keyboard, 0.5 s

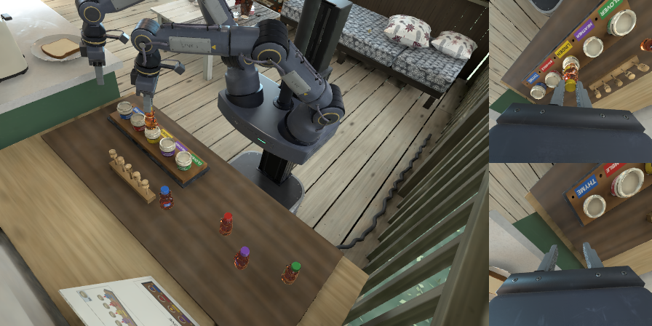R -416 623 871, -10 99 -3, 33 0 -95, 50. L -221 605 722, -10 99 -1, 4 -1 -100, 21. Base. Camera 1577, 10 75 65, 99 -13 0

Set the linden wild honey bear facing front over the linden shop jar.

R> r1 s1 L> f3 x6
